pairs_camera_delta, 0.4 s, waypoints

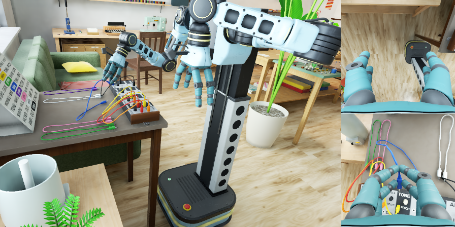R -301 -162 1081, -43 90 -2, -55 -24 80, 0, tips 18 -5 132, 19 8 132, -19 14 130, -19 -8 130. L 61 -61 641, -8 88 46, -43 -45 78, 112, tips 19 66 131, 19 -66 131, -19 -66 131, -19 66 131. Base. Camera 525, 8 -89 -46

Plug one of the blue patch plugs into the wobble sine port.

R: position x=+69 y=-14 z=-1 rotation rx=-19.4 ry=-18.7 rz=+9.4 thumb thumb_x=+0 thumb_y=+23 thumb_z=-14 index index_x=+0 index_y=-33 index_z=-22 middle middle_x=+0 middle_y=-30 middle_z=-17 ring ring_x=+0 ring_y=+28 ring_z=-18 | L: position x=+0 y=+0 z=+0 rotation rx=-0.1 ry=+0.0 rz=+0.0 | base forward=+0 left=+0 turn_left=+0.0
